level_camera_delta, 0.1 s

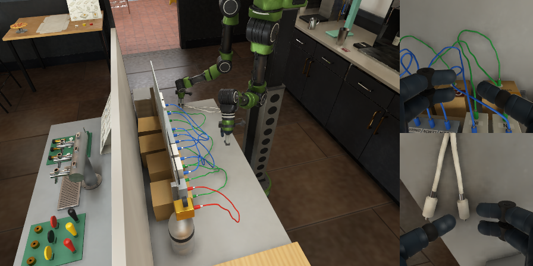R -173 1189 1688, -8 100 0, -1 0 -100, 23, tips 0 -20 130, 12 19 130, -12 20 130. L 109 878 943, -4 98 18, 6 18 -98, 23, tips 0 20 130, 12 -19 130, -12 -19 131. Base. Camera 1229, -1 66 75, 100 2 0

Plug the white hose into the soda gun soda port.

R499521503500499500500t500499500i500500500m500500500 L500500500500500500499t500500500i500500500m500500500 B500500500
